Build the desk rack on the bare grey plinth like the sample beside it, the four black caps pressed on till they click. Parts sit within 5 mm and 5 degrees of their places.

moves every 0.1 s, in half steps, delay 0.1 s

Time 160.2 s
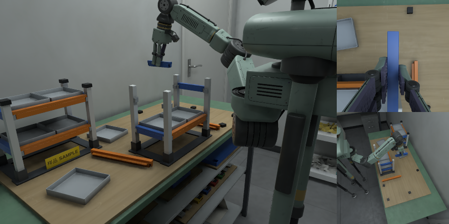C518 R487533535480597516562500578015e565523490

B479549500
B479549500
B479549500
B480548500
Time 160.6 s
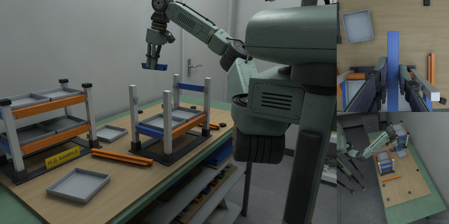C518 R482533514480597516562500578015e560523468

B480547500
B480546500
B481545500
B481544500
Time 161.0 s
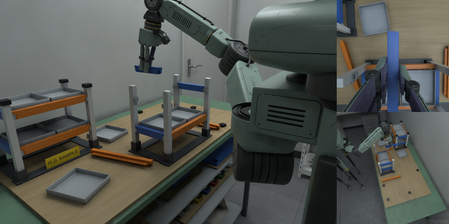C518 R477533493480597516562500578015e555523447

B482544500
B482543500
B483541500
B483539500
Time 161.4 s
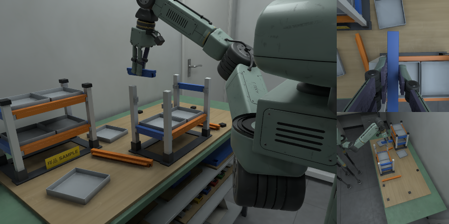C518 R472533472480597516562500578015e549523424

B484538500
B485536500
B486534500
B486531499
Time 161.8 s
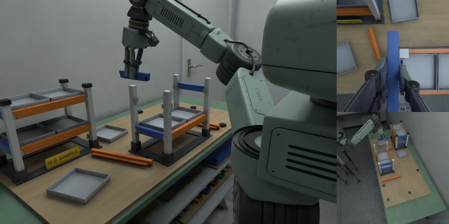C518 R469532458480597516562500578015e546523412

B487530499
B488528500
B490525501
B491522500
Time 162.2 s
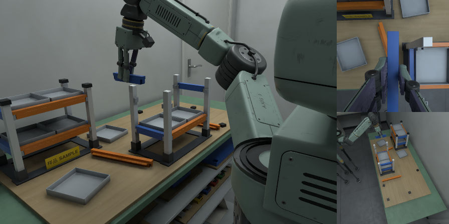C518 R466533446480597516562500578015e544523398

B491520500
B492518500
B493515500
B495512500
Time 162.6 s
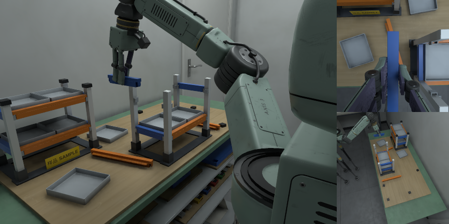C518 R464533437480597516562500578015e541523389

B496510500
B497507500
B498504500
hold
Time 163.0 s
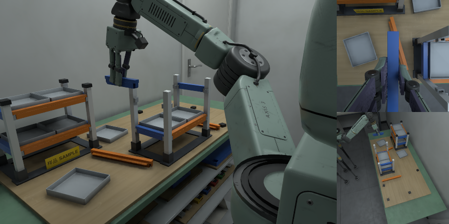C518 R463533433480597516562500578015e540523385

hold
hold
hold
R514500518
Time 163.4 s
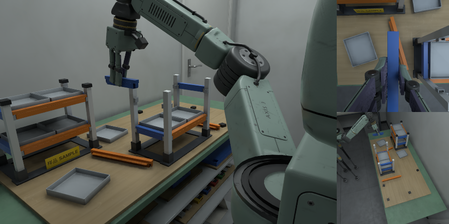C518 R463533433480597516562500578015e540523384

R530502540500498500500
R548508563
R558514576500498500500
R563520580500498500500e505508504
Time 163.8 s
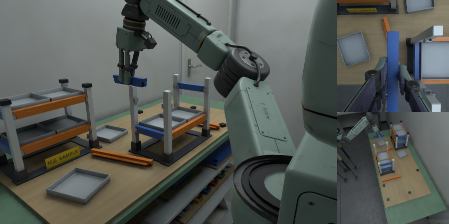C518 R470534442480597515561501579015e540524385

R559522574
R547520560503498500500
R533520542
R514512521
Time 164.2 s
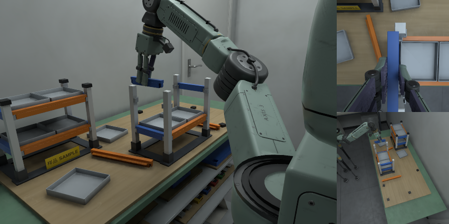C518 R481538457479597515560501580015e540527386

hold
hold
hold
R500506500
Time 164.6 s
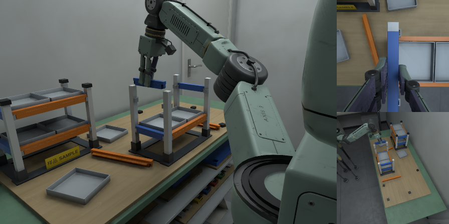C518 R482539458479597515560500580015e540527387

R498512499
R497518500
R500520500
R500528500
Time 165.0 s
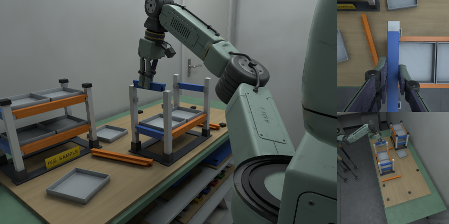C518 R481542458479597515560500580015e542528387

R502534501
R500538500e525518504
R500536500
R501530498
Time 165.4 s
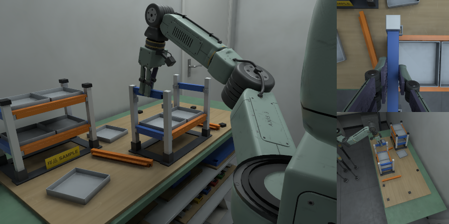C518 R482548458480597515560500580015e546532388

R500522500
R500516500
R500514500
R500514500
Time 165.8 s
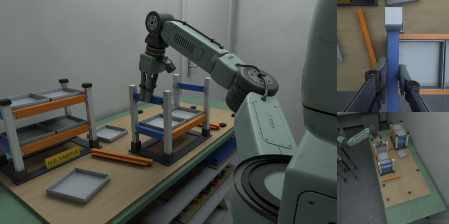C518 R482553458479597515560500580015e548535389

R500514500
R500510500
R500504500
hold
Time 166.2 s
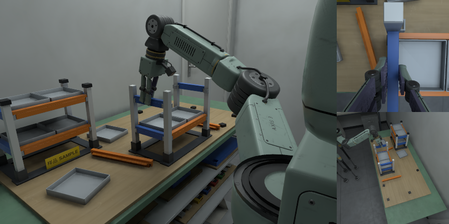C518 R482555458479597515560500580015e550536389

hold
R500502500500500500515
hold
hold
hold
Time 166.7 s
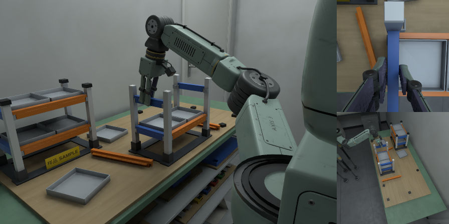C518 R482556458479597515560500580023e550536389

hold
hold
R500488500
R500468500
R497450498
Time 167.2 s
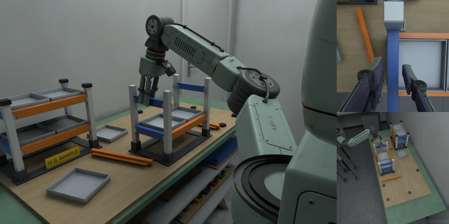C518 R482555458479597515560500580030e549536389

R492442494
R476450485500498500527e471466488
R454464471
R431488458502496501500
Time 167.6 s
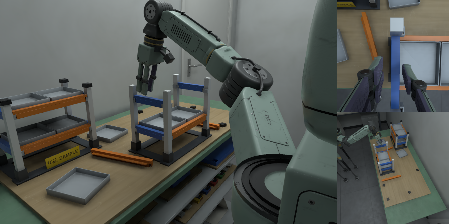C518 R480544456479597515559500580031e544530388

R410514453502494501500
R404538465502490501500
R404556485500488500500e451526508
R409572504500488500500e443530510
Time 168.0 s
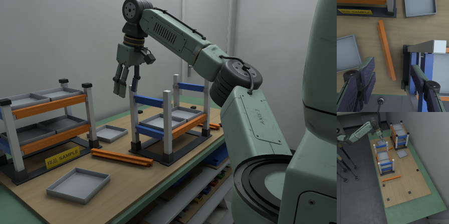C518 R460547448478596515555500584057e534532389

R422582521499488502500e439534512
R430588530499486502500
R432596534500486500500
R434600531502488501500
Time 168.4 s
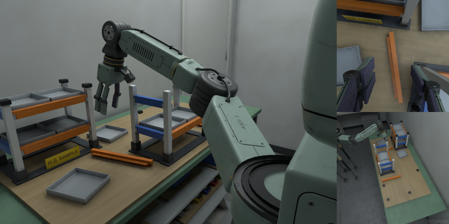C518 R446562451477596512548501588057e525538390

R437600528502488501500
R445596524500490500500
R448594519501492498500
R458588516501494498500
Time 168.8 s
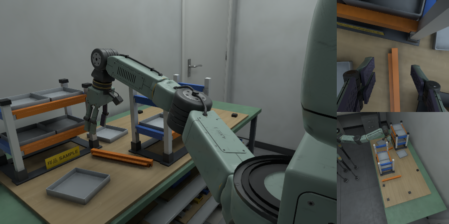C518 R433581456476597510540501591057e511548390

R474566511503496500500e478524496
R488542506502498501500
hold
hold
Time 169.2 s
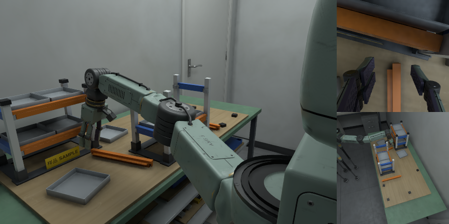C518 R427596458476597510537500593057e504554389

hold
hold
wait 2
R502500501
hold
